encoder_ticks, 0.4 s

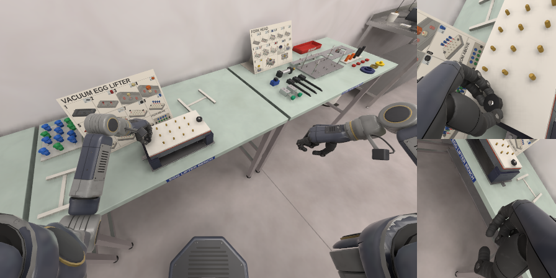R joints 85 75 -83 89 108 -79 -65, 420 -361 193, 1 0 -100, 42 91 1, 7, tips 17 30 107, 18 63 108, 7 43 74, -10 40 66, -21 39 59. L joints 53 35 -50 94 34 -78 -8, 538 277 122, 0 1 -100, -97 23 0, 19, tips 23 -29 124, 23 -67 125, 4 -59 124, -10 -42 56, -22 -41 51. Torso joints 671. Base. Head 0 52. Camera 107 0 675, 61 0 -79, 0 -100 0
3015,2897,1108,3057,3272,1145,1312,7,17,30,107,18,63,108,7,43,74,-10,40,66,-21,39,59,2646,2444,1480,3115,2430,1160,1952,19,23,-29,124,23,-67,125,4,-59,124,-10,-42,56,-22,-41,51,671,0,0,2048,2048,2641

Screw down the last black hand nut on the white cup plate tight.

3015,2897,1108,3055,3272,1145,1311,7,17,30,107,18,63,108,7,43,73,-10,40,66,-21,39,59,2652,2469,1485,3080,2528,1157,1833,4,8,-55,113,22,-52,121,6,-55,121,-10,-43,55,-21,-41,51,671,0,0,2048,2047,2639
